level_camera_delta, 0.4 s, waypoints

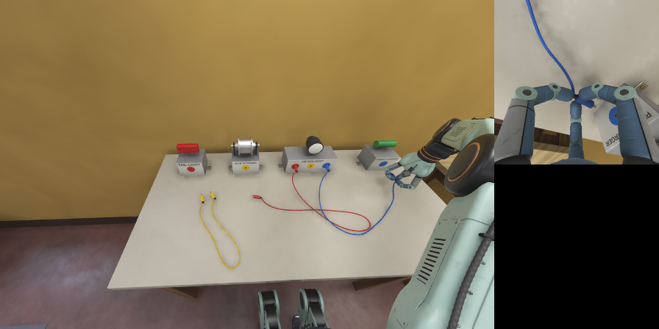R 611 540 421, -2 100 10, -6 -10 99, 12, tips 0 -14 131, 12 6 133, -13 6 133. Base. Head -2 46. Camera 582, 0 73 69, 100 0 0

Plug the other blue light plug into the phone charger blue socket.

R506505541501499499488t500500500i497500498m503499498 B500500500 E500499
